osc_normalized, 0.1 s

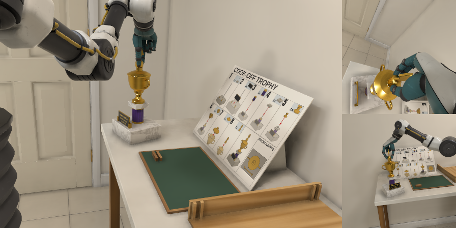R 676 -330 277, 0 0 -100, 100 1 0, 20, tips 16 30 125, 24 66 126, 7 65 126, -10 42 62, -21 40 55. Base. Camera -458 -440 498, 94 -1 -34, 1 -100 6

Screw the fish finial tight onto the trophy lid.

[0.000, 0.000, 0.000, 0.000, 0.000, 0.000, 0.92, 0.007, 0.004, -0.001, -0.006, 0.000, 0.000, -0.011, -0.009, 0.002, 0.000, 0.000, 0.000, 0.000, 0.000, 0.000, 0.000, 0.000, 0.000]
